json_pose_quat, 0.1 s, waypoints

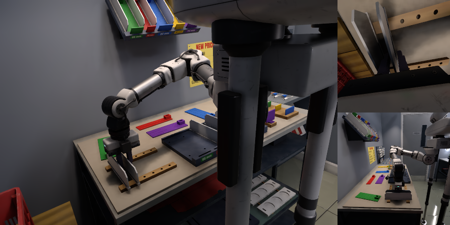R 535 242 43, 0 0 -100, 0 -100 0, 22. Base. Camera -126 440 484, 80 -48 -36, -54 -84 -9
{"arm": {"position": [0.535, 0.242, 0.043], "rotation": [0.001, -1.000, -0.002, -0.002], "gripper": 0.022}, "base": [0.000, 0.000, 0.000]}

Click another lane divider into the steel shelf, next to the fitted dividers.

{"arm": {"rotation": [-0.002, -1.000, -0.006, 0.001], "gripper": 0.000}}
